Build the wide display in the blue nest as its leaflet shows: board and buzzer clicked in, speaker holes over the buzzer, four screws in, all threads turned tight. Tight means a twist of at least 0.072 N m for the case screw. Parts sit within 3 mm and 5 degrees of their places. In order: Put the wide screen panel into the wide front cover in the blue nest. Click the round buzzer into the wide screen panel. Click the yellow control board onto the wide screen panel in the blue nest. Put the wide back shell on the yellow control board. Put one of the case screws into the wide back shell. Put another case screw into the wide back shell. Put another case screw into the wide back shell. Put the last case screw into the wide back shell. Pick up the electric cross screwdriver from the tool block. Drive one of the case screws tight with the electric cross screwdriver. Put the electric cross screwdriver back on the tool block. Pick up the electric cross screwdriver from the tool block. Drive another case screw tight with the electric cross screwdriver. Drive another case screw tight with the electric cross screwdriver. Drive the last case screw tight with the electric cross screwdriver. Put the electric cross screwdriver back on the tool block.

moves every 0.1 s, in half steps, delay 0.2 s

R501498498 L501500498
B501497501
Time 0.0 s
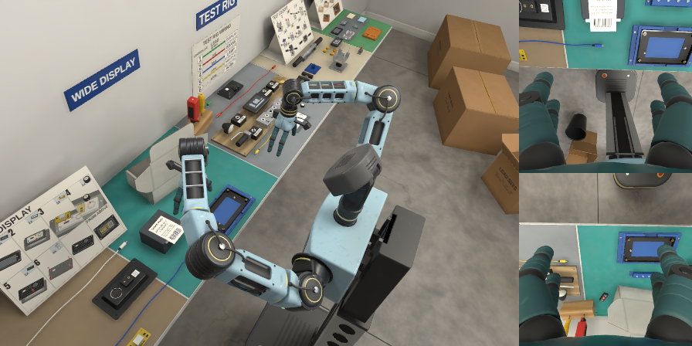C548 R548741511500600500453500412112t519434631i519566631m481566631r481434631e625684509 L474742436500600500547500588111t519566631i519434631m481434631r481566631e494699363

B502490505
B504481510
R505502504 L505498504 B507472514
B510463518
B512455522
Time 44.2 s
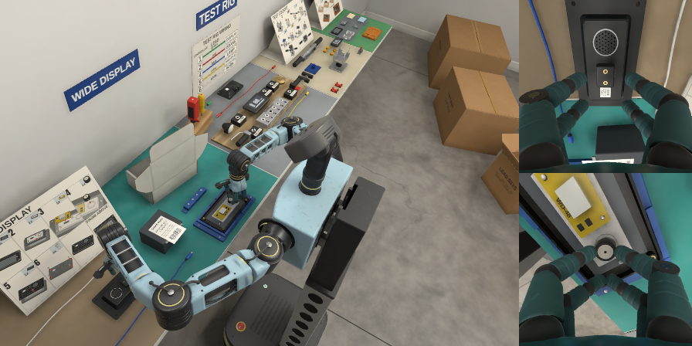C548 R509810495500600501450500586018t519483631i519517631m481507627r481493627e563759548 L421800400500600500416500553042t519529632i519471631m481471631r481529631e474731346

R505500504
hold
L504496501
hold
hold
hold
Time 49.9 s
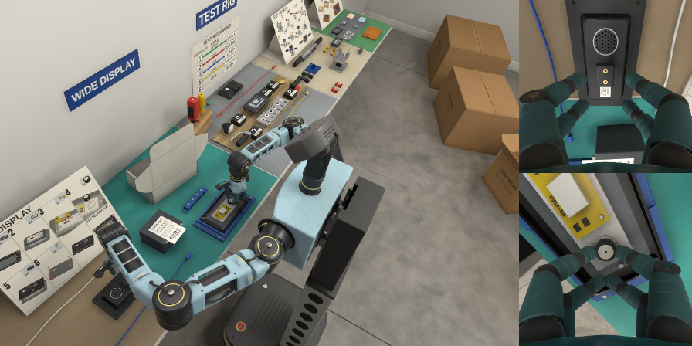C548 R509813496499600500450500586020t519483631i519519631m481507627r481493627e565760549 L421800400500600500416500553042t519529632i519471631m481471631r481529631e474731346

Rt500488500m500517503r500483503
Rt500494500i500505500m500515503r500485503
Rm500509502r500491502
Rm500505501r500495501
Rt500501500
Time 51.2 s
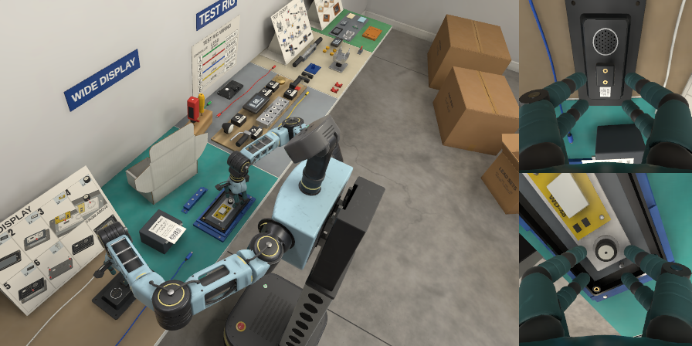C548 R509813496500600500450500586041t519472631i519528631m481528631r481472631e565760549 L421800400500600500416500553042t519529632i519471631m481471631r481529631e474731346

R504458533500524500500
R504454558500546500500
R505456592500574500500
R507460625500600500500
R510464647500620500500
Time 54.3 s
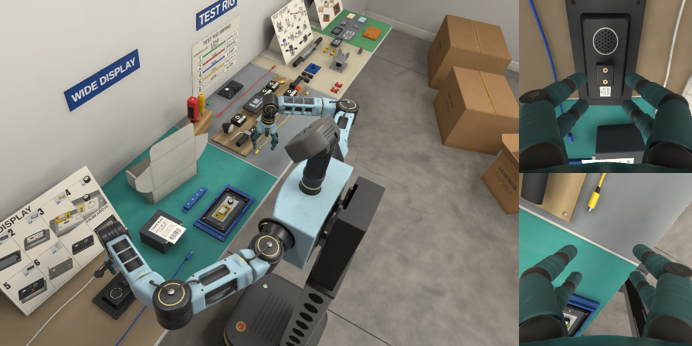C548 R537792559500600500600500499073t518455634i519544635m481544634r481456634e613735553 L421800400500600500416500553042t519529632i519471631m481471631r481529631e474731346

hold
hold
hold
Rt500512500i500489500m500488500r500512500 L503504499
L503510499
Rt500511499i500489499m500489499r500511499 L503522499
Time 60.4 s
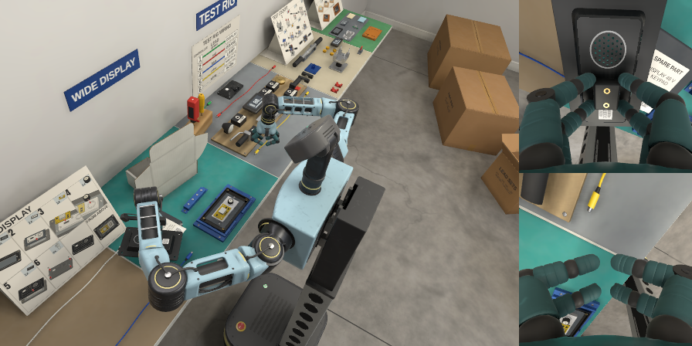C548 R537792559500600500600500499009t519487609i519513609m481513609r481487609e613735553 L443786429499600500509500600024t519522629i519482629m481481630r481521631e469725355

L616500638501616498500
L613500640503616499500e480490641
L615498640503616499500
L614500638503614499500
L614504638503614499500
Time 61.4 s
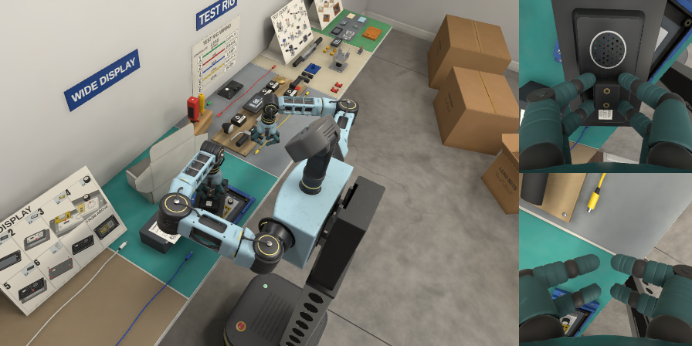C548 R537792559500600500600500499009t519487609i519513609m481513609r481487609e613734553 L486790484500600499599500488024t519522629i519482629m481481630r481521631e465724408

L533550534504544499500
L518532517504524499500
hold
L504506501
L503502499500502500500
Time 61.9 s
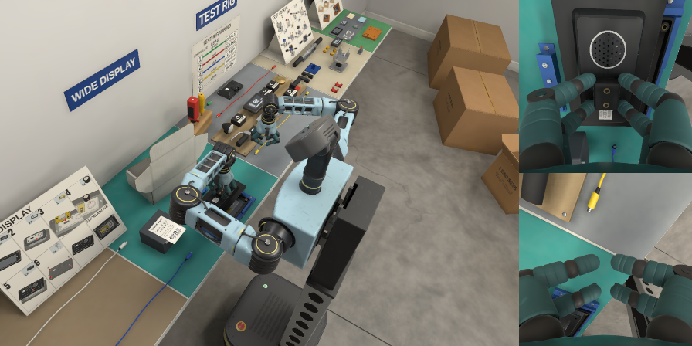C548 R537792559500600500600500499009t519487609i519513609m481513609r481487609e613735553 L495800494500600500588500452024t519522629i519482629m481481630r481521631e471731422

hold
hold
L503500491
L506500481
L513504467500498500500
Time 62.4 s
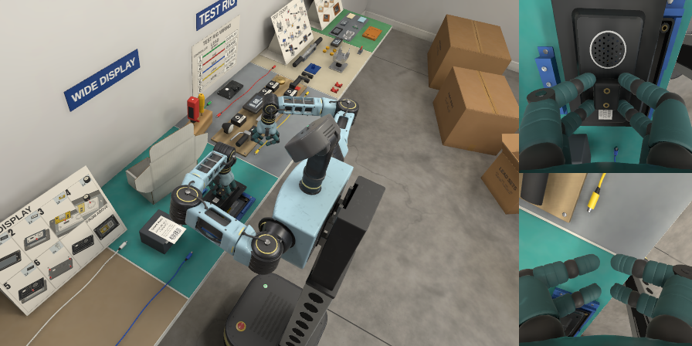C548 R537792559500600500600500499009t519487609i519513609m481513609r481487609e613734553 L495801494500600500587500451024t519522629i519482629m481481630r481521631e471732422

L517508455
L519514451
L518520453498498499500
L513524467
L510528478
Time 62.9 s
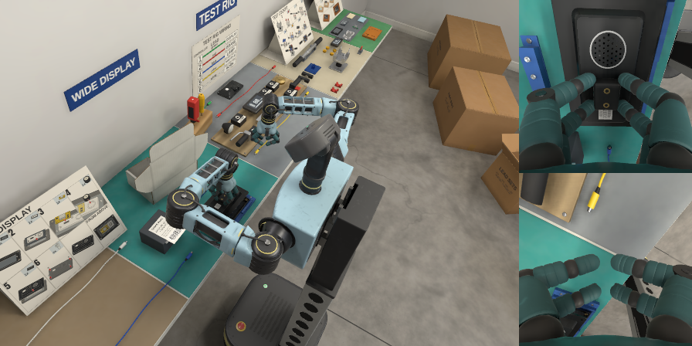C548 R537792559500600500600500499009t519487609i519513609m481513609r481487609e613734553 L497803487500600500587500451024t519522629i519482629m481481630r481521631e469732418

L504526489
L502520494
L501512496
L501508496
hold
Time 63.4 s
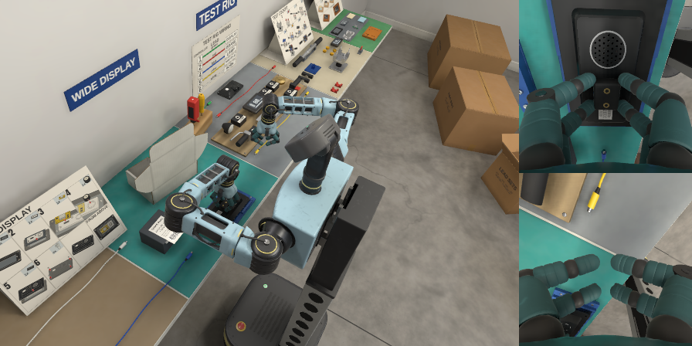C548 R537792559500600500600500499009t519487609i519513609m481513609r481487609e613734553 L499808484500600499588499452024t519522629i519482629m481481630r481521631e468734417

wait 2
Lt500495499i500509497m500512496r500487496
L501500498t500501500i500500501m500500501r500501500
Lt500502500i500498500m500498500r500502500
L501500498t500504500i500496500m500496500r500504500
Lt500508501i500490500m500489500r500509500
Lt500509501i500489501m500487500r500509500
Lt500505501i500492501m500487500
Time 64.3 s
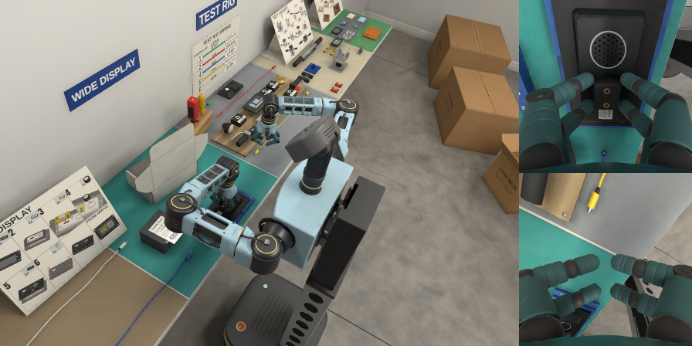C548 R537792559500600500600500499009t519487609i519513609m481513609r481487609e613735553 L499808484500600499588499452029t519524630i519479630m481479631r481524631e468734417

Lm500491500r500503500
R496500492 Lm500499500
R489502484502496501500 L501496498i500499500m500502500
R471508467502488501500
R452514448500478500500 L501496498m500502500
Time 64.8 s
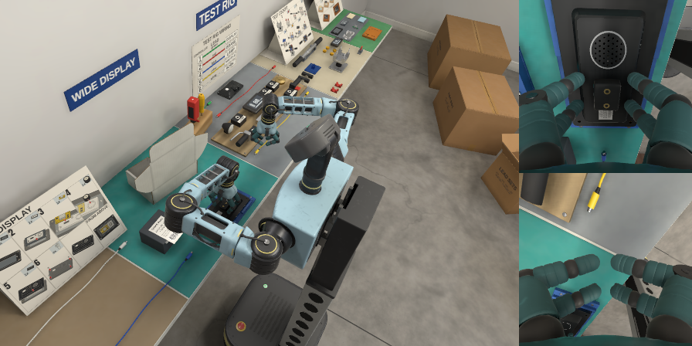C548 R537792559500600500600500499009t519487609i519513609m481513609r481487609e613735553 L499809484500600499588499452046t519532631i519469631m481465631r481532631e468734417

R432522426500470500500 L501494496
R413528407500462500500e403554518 L501486496
R399532392500458500500 L501474496e499484497
R393532386499454502500 L501460498e499476497
R392534383499452502500e362560489 L497448491e496470488
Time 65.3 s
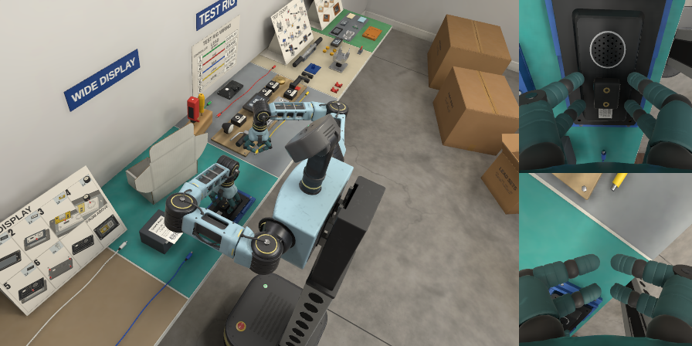C548 R527795548500600500599500514009t519487609i519513609m481513609r481487609e603742556 L499808484500600499588499452047t519532631i519468631m481467631r481532631e468734417

R390534381499452502500 L492444478e491466476
R390536381501452503500 L482450454e481472449
R388534380501452503500 L468464426
R390534381501452503500 L454484394
R390534381499452502500 L442502366500500500500
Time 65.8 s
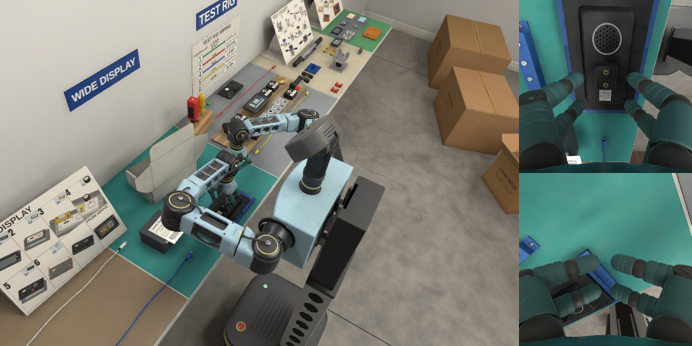C548 R504803526501600500589499545009t519487609i519513609m481513609r481487609e575753554 L498798481500600499588500452047t519532631i519468631m481468631r481532631e466728413

R390534381499452502500 L433514349
R390534383499452502500 L432522340
R398532390501454504500 L430524337e513510317
R409530402501460504500 L430524337e534510319
R427524423501466504500 L436522345
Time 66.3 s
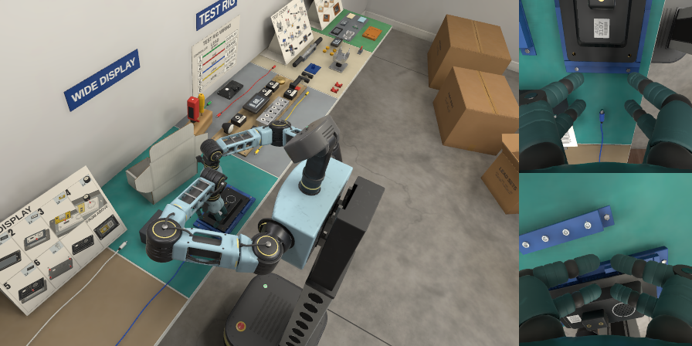C548 R481810502502600500569499573009t519487609i519513609m481513609r481487609e548759539 L486798456500600501588500452047t519532631i519468631m481468631r481532631e461727385

R445518444499476504500 L442520360
R467512466499484504500 L453518383
L466514414497498501500
R495502496 L479508444
hold
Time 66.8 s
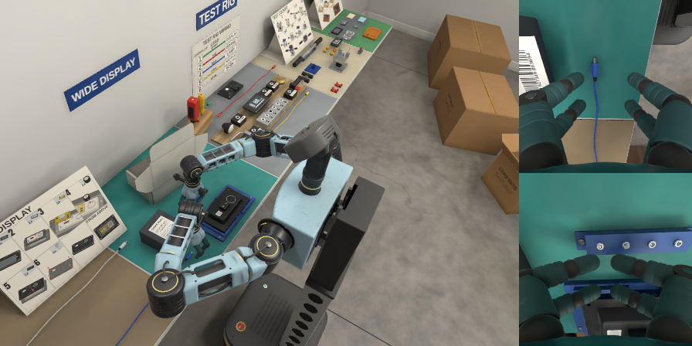C548 R467815486501600501551499586009t519487609i519513609m481513609r481487609e533758524 L472802426500600501588500452047t519532631i519468631m481468631r481532631e470730351

hold
L499500496
hold
hold
hold
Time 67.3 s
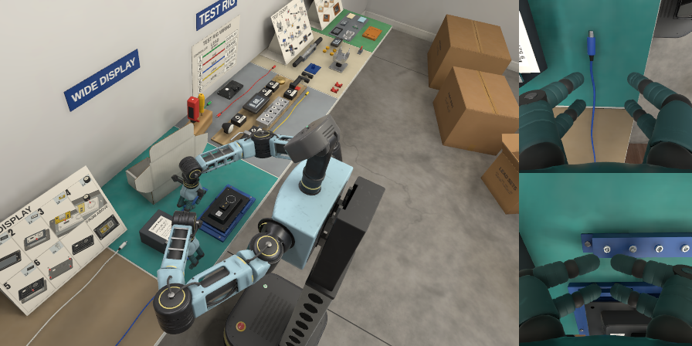C548 R466815486500600500550500587009t519487609i519513609m481513609r481487609e533758523 L469804419500600500588500452047t519532631i519468631m481468631r481532631e475732344

hold
R504498501
R503498503 L503498503
hold
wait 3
R504502501
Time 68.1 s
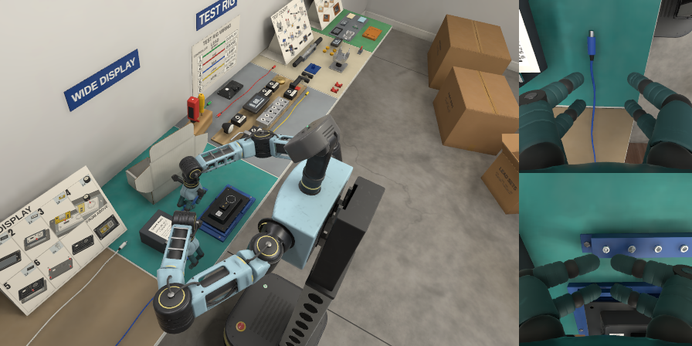C548 R466815486500600500550500587009t519487609i519513609m481513609r481487609e533758523 L469804419500600500588500453047t519532631i519468631m481468631r481532631e475732345

R504506501
R504510501
R504516501
R504520501
R504522501
R504520501
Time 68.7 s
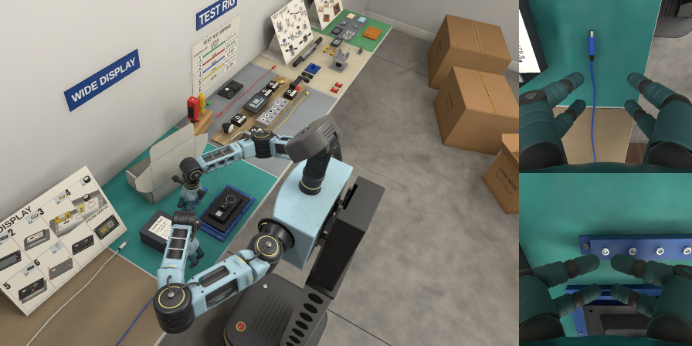C548 R466817486500600500550500587009t519487609i519513609m481513609r481487609e533759523 L469804419500600500588500453047t519532631i519468631m481468631r481532631e475732345

R502518501
R502512501
R502508501
hold
L502500501
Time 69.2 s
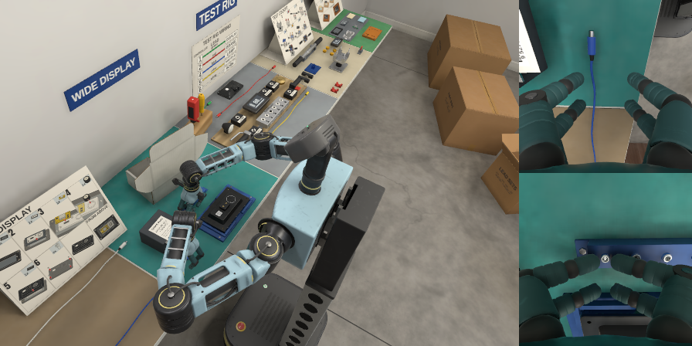C548 R466821486500600500550500587009t519487609i519513609m481513609r481487609e534760522 L469803419500600500588500453047t519532631i519468631m481468631r481532631e475732345

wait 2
Rt500505500i500495500m500495500r500505500
R504502501501500498500
Rm500495500r500505500
Rt500499501i500501501m500495500r500505500
Rt500501500i500499500m500499499r500501499
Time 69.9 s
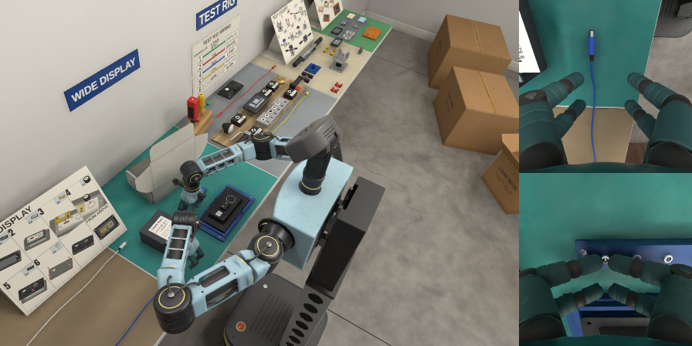C548 R466821486499600500550500587002t519491608i519509608m481510609r481491609e534760522 L469804419500600500588500453047t519532631i519468631m481468631r481532631e475732345

Rt500502499i500497498m500498497r500502497
Ri500496498m500498497r500502497
Rt500503499i500496498m500497498r500503498
R502500501
R502498501t500502499
R502490501
R504480501
R505470497
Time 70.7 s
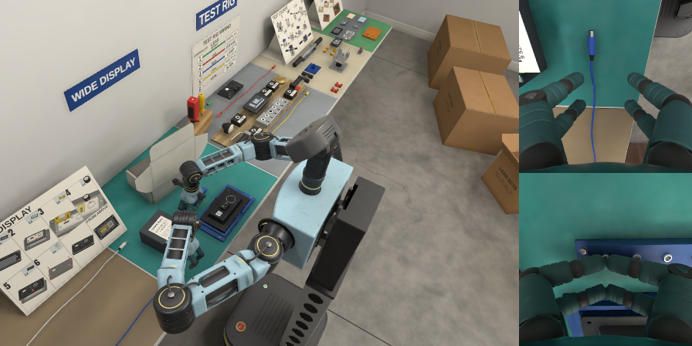C548 R466821486500600501550499587000t519492608i519508608m481506608r481494608e533760522 L469804419500600500588500453047t519532631i519468631m481468631r481532631e475732345

R509460492500502500500
R522458478500504500500
R541458459500508500500
R566466436500512500500
R594476416500516500500e515524507
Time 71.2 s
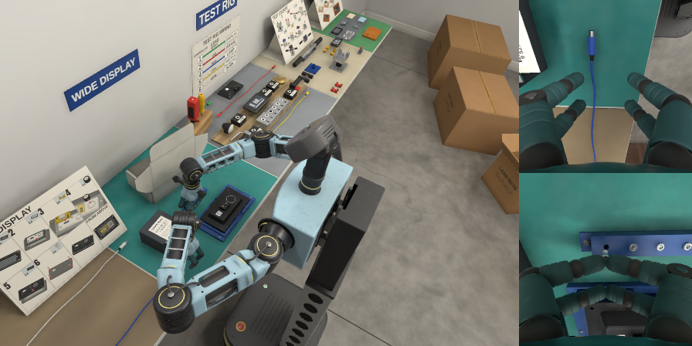C548 R467815485500600501550499586000t519492608i519508608m481506608r481494608e533758523 L469804419500600500588500453047t519532631i519468631m481468631r481532631e475732345

R619486405498518499500e520536504
R636494404498520499500e523542501
R634500414499520497500
R621506429499518497500
R591510448499514497500
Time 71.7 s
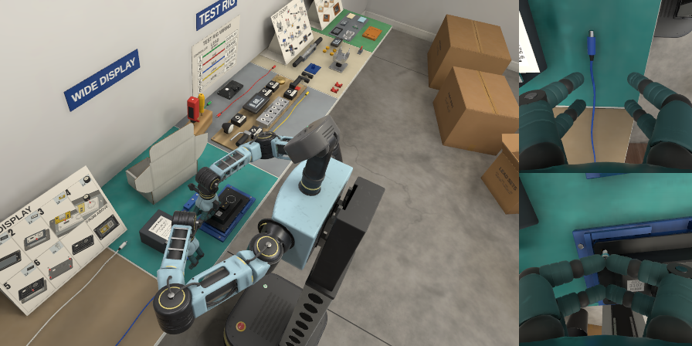C548 R485811469499600501559500581000t519492608i519508608m481506608r481494608e537762525 L469804419500600500588500453047t519532631i519468631m481468631r481532631e475732345

R562512466
R535508482
R518506491
hold
R504500499
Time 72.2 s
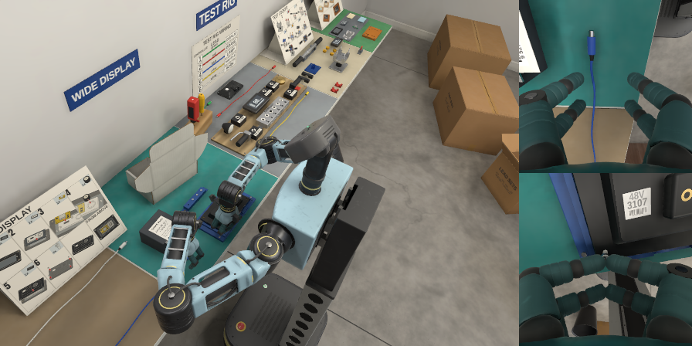C548 R502812458499600500566500575000t519492608i519508608m481506608r481494608e539768524 L469804419500600500588500453047t519532631i519468631m481468631r481532631e475732345

hold
hold
R502502501
R503504499
R503508499
R503510497
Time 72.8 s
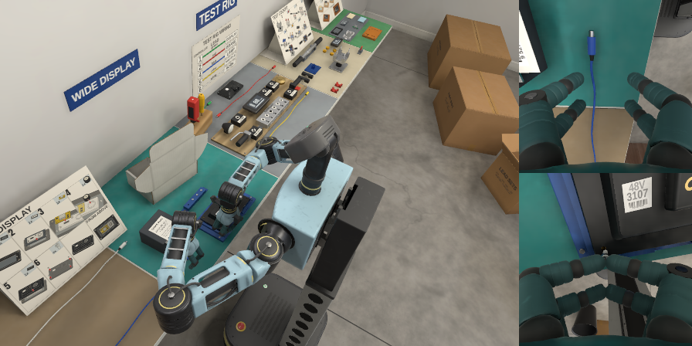C548 R503813458500600500566500575000t519492608i519508608m481506608r481494608e539768524 L469804419500600500588500453047t519532631i519468631m481468631r481532631e475732345

R503512499
R503512499
R503510499
hold
R502504501
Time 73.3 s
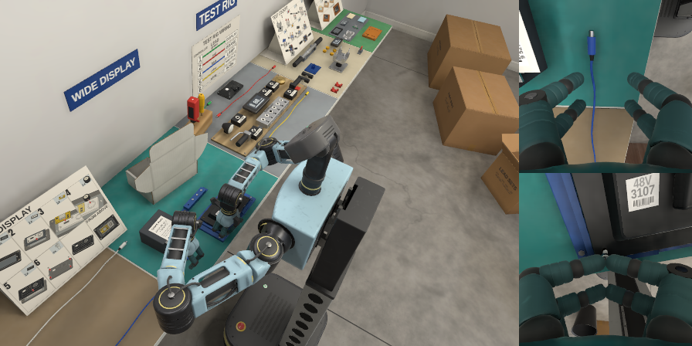C548 R503815457500600500566500575000t519492608i519508608m481506608r481494608e540769524 L469804419500600500588500453047t519532631i519468631m481468631r481532631e475732345

R502502501
R502504501
R504504501
R504506501
R504506501
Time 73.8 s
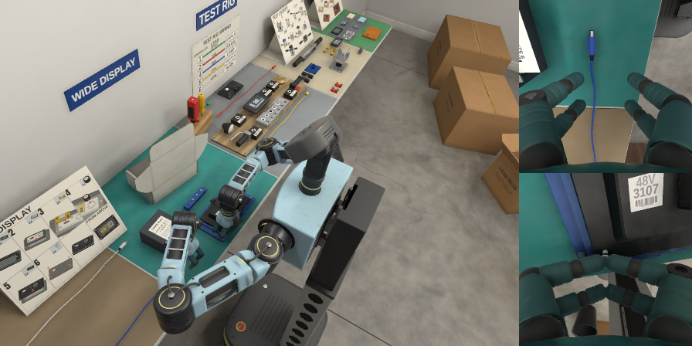C548 R503816457500600500566500575000t519492608i519508608m481506608r481494608e540769524 L469804419500600500588500453047t519532631i519468631m481468631r481532631e475732345

hold
R502504501
Rt500502499i500497498
hold
hold
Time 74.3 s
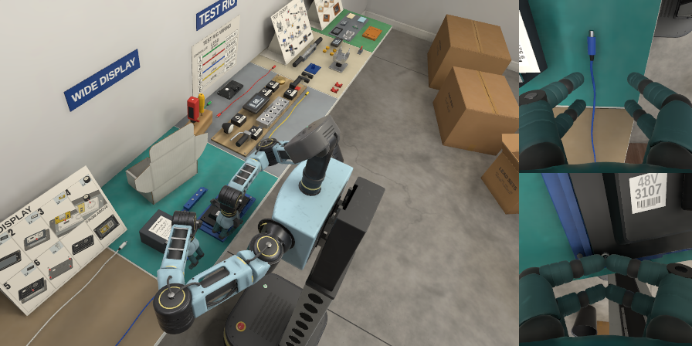C548 R503817457500600500566500575000t519492608i519508608m481506608r481494608e540769524 L469804419500600500588500453047t519532631i519468631m481468631r481532631e475732345

Rt500501499i500498499m500499499r500501499
Rt500499500i500500501m500499500r500499500
Rt500498500i500502500m500502500r500498500
Rt500496500i500504500m500504500r500496500
hold
Rm500504500r500497500
Rr500498500
Rt500499501m500502501r500498501
Ri500501501
R502498501
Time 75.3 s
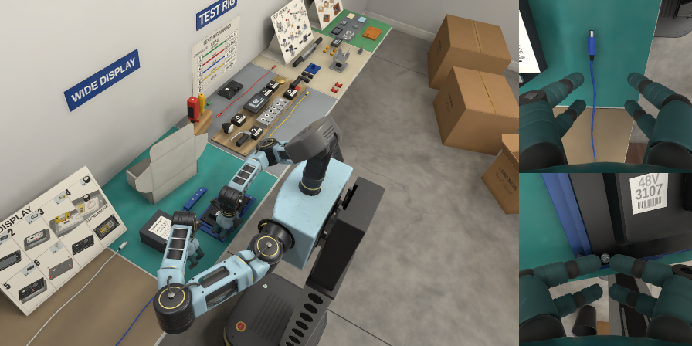C548 R503817457500600500566500575007t519488608i519512608m481512608r481489608e540769524 L469804419500600500588500453047t519532631i519468631m481468631r481532631e475732345

R502492501
R502484501
R499472504500502500500
R489458513500504500500
R473448529500508500500e485458518
R451442551500514500500e485448525
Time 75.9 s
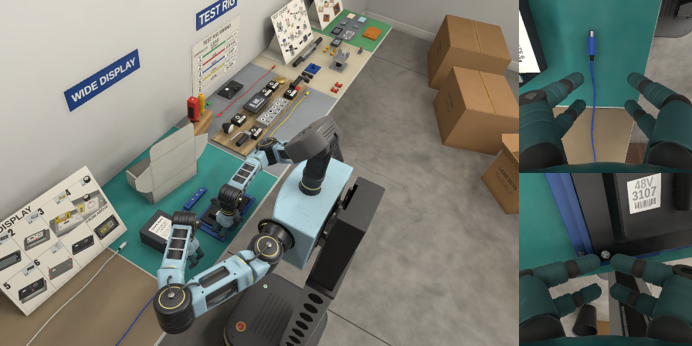C548 R503814458500600500566500575009t519488609i519512609m481512609r481488609e540769524 L469804419500600500588500453047t519532631i519468631m481468631r481532631e475732345

R427448572500518500500
R405458593500522500500
R395480606500526500500
R391504609500528500500
R398528603501528503500
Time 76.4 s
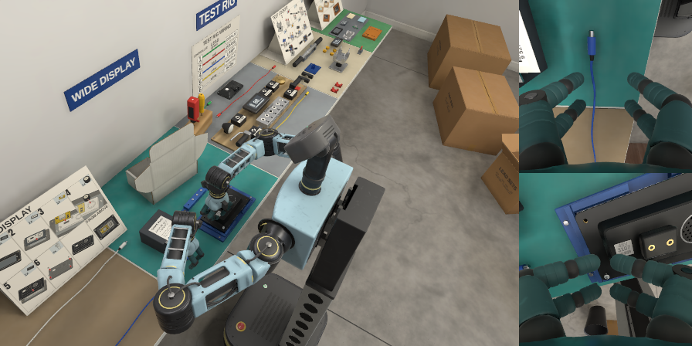C548 R490805470500600500574500567009t519488609i519512609m481512609r481488609e538760528 L469804419500600500588500453047t519532631i519468631m481468631r481532631e475732345

R412546591501524503500
R431552572501520503500
R454550550501514503500
R473538531503510503500
R489522515
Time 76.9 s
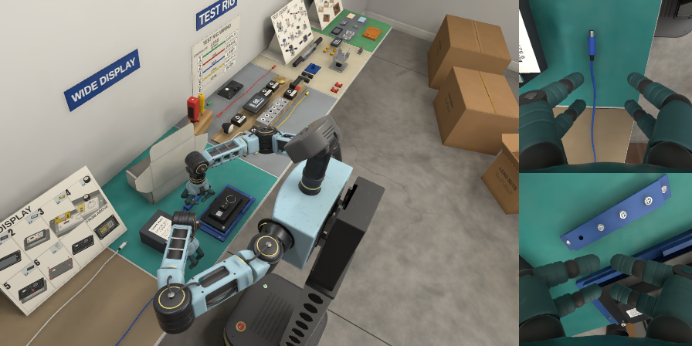C548 R471811489501600499585499553009t519488609i519512609m481512609r481488609e536757528 L469804419500600500588500453047t519532631i519468631m481468631r481532631e475732345

hold
hold
R504500501499500502500
hold
R502500501
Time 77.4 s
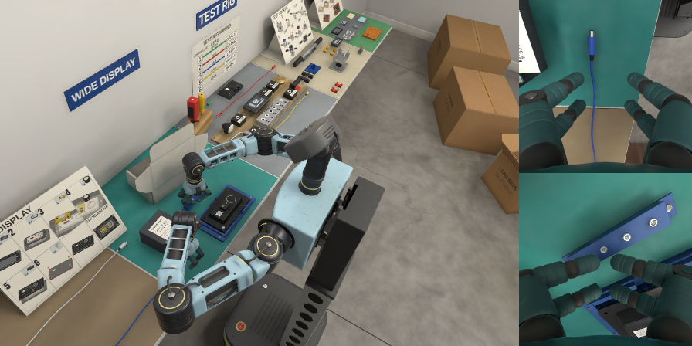C548 R468815491500600501586499550009t519488609i519512609m481512609r481488609e536758527 L469804419500600500588500453047t519532631i519468631m481468631r481532631e475732345

hold
R503502499
R503506499
R503512499
R501516498
R501520498
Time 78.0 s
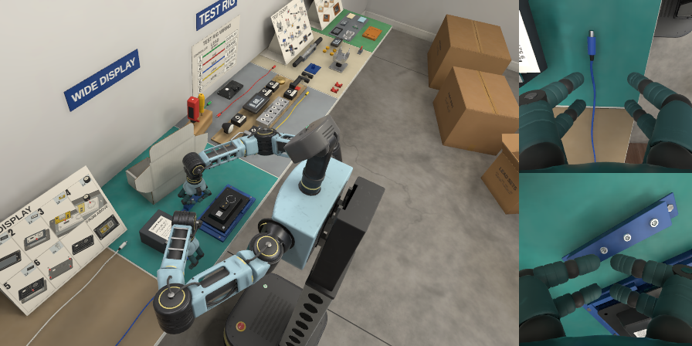C548 R468816491500600500586500550009t519488609i519512609m481512609r481488609e536759527 L469804419500600500588500453047t519532631i519468631m481468631r481532631e475732345

R500522500
R502522501
R502518501
R502512501
R504508501
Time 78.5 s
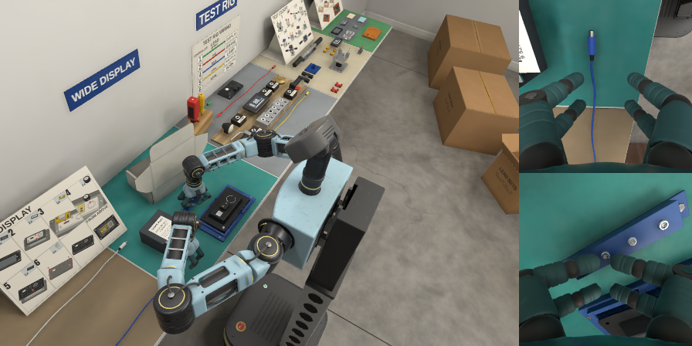C548 R468820491500600500586500550009t519488609i519512609m481512609r481488609e536760526 L469804419500600500588500453047t519532631i519468631m481468631r481532631e475732345

R504504501
hold
hold
Rt500505500i500495500m500495500r500505500
hold
Rm500495500r500505500
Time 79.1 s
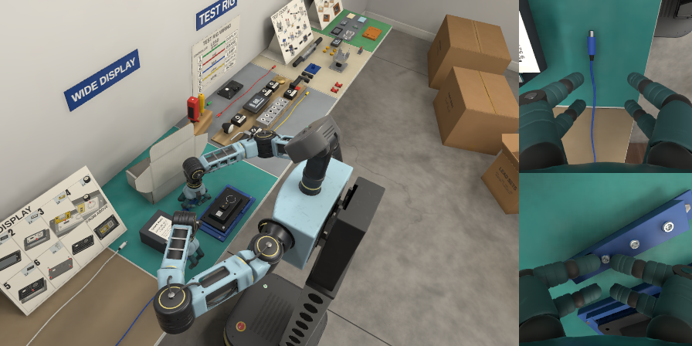C548 R468821491500600501586500551008t519488609i519512609m481512609r481488609e536761526 L469804419500600500588500453047t519532631i519468631m481468631r481532631e475732345

Rt500499501i500501501m500495500r500505500
Rt500501500i500498499m500499499r500501499
Rt500502499i500496498m500498497r500502497
hold
Rt500503498m500497497r500503497
Rt500503499m500497499
R502500501
R502494501
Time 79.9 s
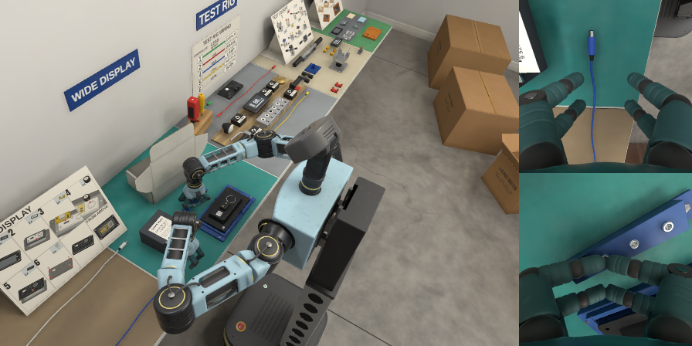C548 R468821491499600501586500551000t519492608i519508608m481506608r481494608e536761526 L469804419500600500588500453047t519532631i519468631m481468631r481532631e475732345

R504486501
R504478501
R504468499500504500500
R508466490500514500500
R512466477500530500500
R518470460500552500500
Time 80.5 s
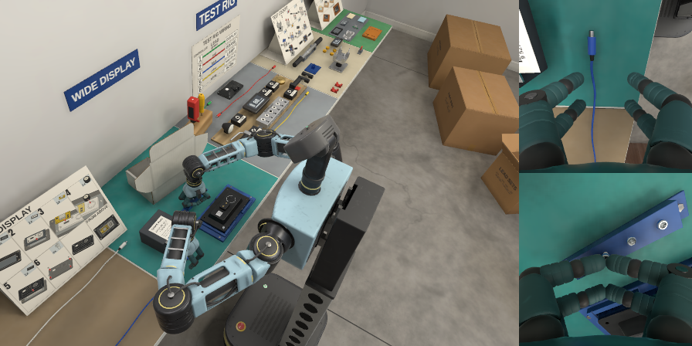C548 R468818491500600500587500550000t519493609i519508608m481506608r481494608e536760526 L469804419500600500588500453047t519532631i519468631m481468631r481532631e475732345

R526474441500578500500
R533482427500598500500e494526473
R536486417498608499500
R536492419498606499500
R530496430498592499500
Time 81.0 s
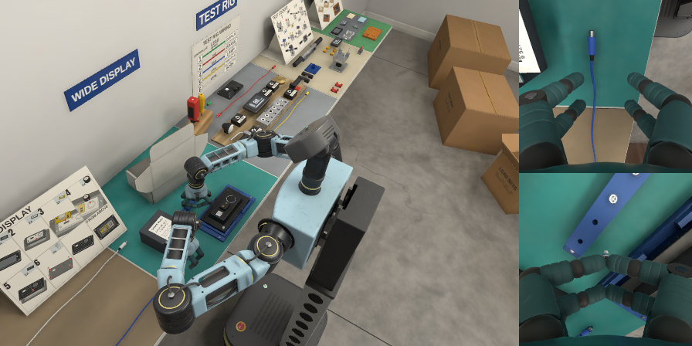C548 R471813482500600501599500513000t519493609i519508608m481506608r481494608e535760525 L469804419500600500588500453047t519532631i519468631m481468631r481532631e475732345

R524500449500570500500
R515504467500544500500
R510504484500524500500
hold
hold
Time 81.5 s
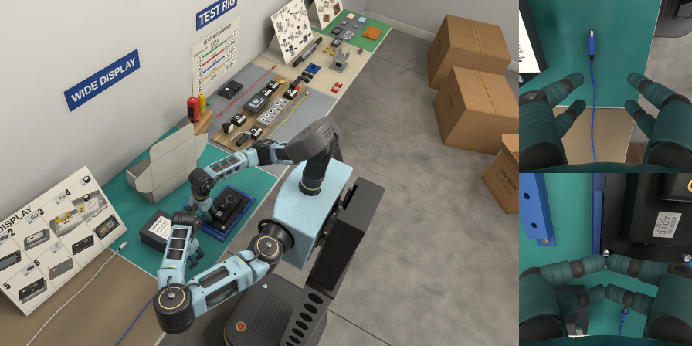C548 R476812469500600501589501455000t519493609i519508608m481506608r481494608e534766519 L469804419500600500588500453047t519532631i519468631m481468631r481532631e475732345

R503500499
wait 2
R504502501
R504504501
R502506501
R503510499
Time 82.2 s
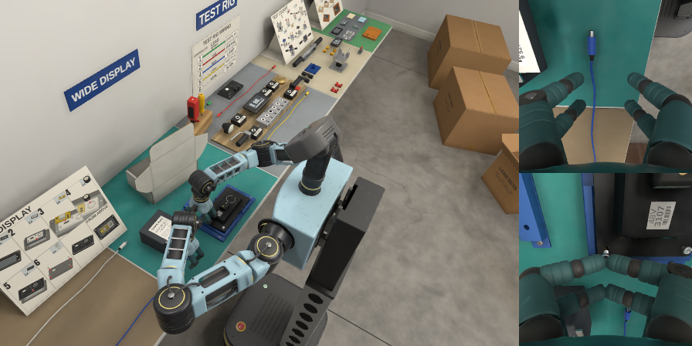C548 R477812468500600500587500451000t519493609i519508609m481506608r481494608e534766518 L469804419500600500588500453047t519532631i519468631m481468631r481532631e475732345

R503512499
R503512499
R503510499
R503508499
hold
